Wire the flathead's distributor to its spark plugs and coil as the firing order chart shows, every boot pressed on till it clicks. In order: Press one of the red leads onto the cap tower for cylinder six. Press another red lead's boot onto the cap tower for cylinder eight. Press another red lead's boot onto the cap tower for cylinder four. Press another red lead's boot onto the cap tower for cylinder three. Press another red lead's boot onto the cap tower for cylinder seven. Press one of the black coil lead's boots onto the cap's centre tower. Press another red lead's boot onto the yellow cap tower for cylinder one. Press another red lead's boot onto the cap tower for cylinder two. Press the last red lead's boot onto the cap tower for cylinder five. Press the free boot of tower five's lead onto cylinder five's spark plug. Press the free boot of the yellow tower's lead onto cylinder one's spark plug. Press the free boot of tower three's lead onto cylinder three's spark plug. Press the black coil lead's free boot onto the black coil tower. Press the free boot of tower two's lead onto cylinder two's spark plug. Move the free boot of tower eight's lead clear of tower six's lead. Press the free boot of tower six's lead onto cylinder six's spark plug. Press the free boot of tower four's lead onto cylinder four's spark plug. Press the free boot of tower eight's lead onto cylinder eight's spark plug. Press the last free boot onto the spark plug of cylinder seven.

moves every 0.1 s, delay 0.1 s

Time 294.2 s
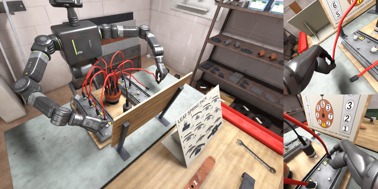C543 R453662366536572559587498450003t517534624i516558625m506545563r490543556l478542551e350628393 L536658457479597487447500585002t518465624i516441625m507455562r490457556l478458551e511604558

R498510501 L479475458491507513500
L478481456491507515500e503505466
L477487455490507515500e502509463
L477491455490506515500e500512462
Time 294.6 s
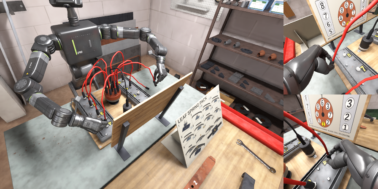C543 R453664365536572559587497450003t517534624i517558625m506545563r490543556l478542551e350629393 L527650438459588478456502590002t511465623i516441625m507455562r490457556l478458551e512606545

L479498459490506515500t508467484
L482507464491506514500
L487515475492505511500t511467484
L491518485495503507500
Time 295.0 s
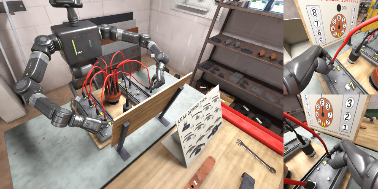C543 R453664365536572559587497450003t517534624i517558625m506545563r490543556l478542551e350629393 L519652423440575472464505593001t509465623i516441625m507455562r490457556l478458551e510615531

L496515494497501504500
L498508498t512467484
Rt504533484
L499499500
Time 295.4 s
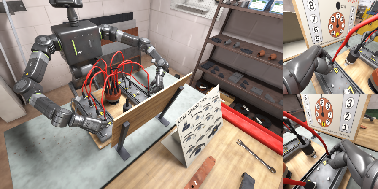C543 R453664365536572559587497450003t517534624i517558625m506545563r490543556l478542551e350629393 L518656421437572471465506593002t511465623i516441625m507455562r490457556l478458551e509619528

hold
hold
hold
hold
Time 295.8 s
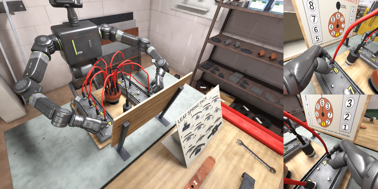C543 R453664365536572559587497450003t517534624i517558625m506545563r490543556l478542551e350629393 L518656421437572471464506593002t513465624i516441625m507455562r490457556l478458551e509619528

hold
hold
hold
hold
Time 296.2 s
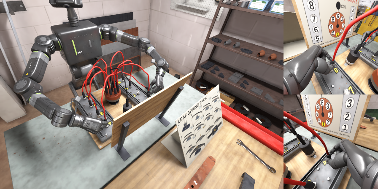C543 R453664365536572559587497450003t517534624i517558625m506545563r490543556l478542551e350629393 L518656421437572471464506593002t515466624i516441625m507455562r490457556l478458551e509619528

hold
Lt508465483
hold
Rt503533484
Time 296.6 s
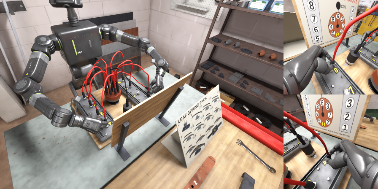C543 R453664365536572559587497450003t517534624i517558625m506545563r490543556l478542551e350629393 L518656421437572471464506593002t516466624i516441625m507455562r490457556l478458551e509619528

hold
hold
hold
hold
